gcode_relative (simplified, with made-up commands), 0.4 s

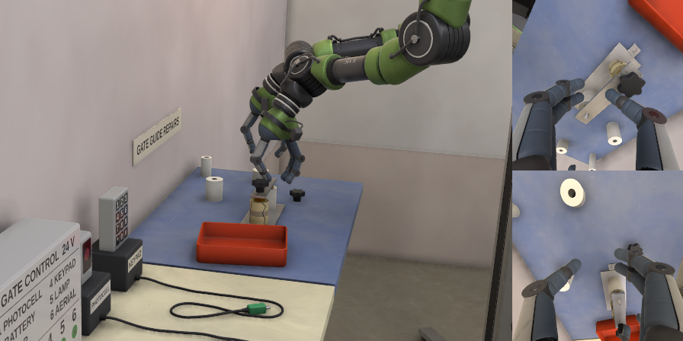R 494 -173 115, 0 0 -100, -100 7 0, 48, tips 0 -33 146, 12 32 147, -12 32 146. L 437 22 105, 0 0 -100, 81 58 0, 29, tips 0 20 143, 12 -27 146, -12 -27 146. Base. Camera 159 1813 633, 17 -95 -27, -98 -19 4

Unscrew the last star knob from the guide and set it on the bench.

T1 G91 G1 X0.1 Y-0.1 Z-0.1 A0.0 B0.0 C0.0 S48.0
T2 G91 G1 X16.9 Y25.8 Z-0.1 A0.0 B0.0 C0.0 S37.3
T2 M100 (thumb) 0.0 6.1 1.0
M100 (base) 0.3 -0.2 0.0
